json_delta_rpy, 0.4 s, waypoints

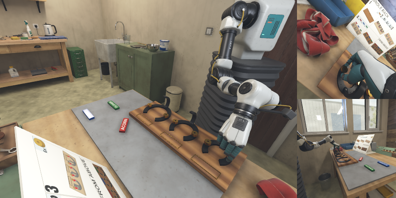R 532 -384 56, 0 0 -100, 72 -70 0, 14, tips 15 26 125, 15 66 126, 7 44 71, -10 42 62, -21 41 56. Base. Camera 828 -712 447, -86 10 -50, 9 99 5

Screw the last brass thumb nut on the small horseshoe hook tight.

{"arm": {"position": {"x": 0.1, "y": -0.1, "z": 0.2}, "grip": 0.05, "thumb": {"thumb_x": -17.3, "thumb_y": 7.0, "thumb_z": -0.5}, "index": {"index_x": 15.7, "index_y": -7.0, "index_z": -0.6}, "middle": {"middle_x": 0.0, "middle_y": -0.1, "middle_z": 0.0}, "ring": {"ring_x": -0.1, "ring_y": 0.0, "ring_z": -0.6}, "little": {"little_x": -0.3, "little_y": 0.0, "little_z": -0.8}}, "base": {"forward": 0.0, "left": 0.1, "turn_left": 0.0}}
